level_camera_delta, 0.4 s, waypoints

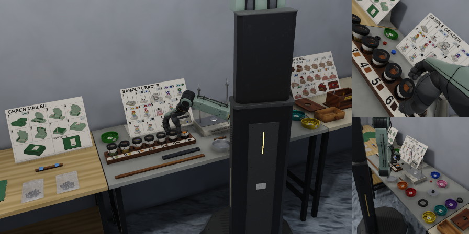R -72 883 1691, 0 100 0, -62 0 78, 81, tips 20 6 148, 31 106 150, 8 106 149, -13 48 79. Base. Camera 957, -3 42 91, 100 6 0

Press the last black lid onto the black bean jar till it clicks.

R500485503500502500501t500499500i500500500m500500500r500500500 B500500500
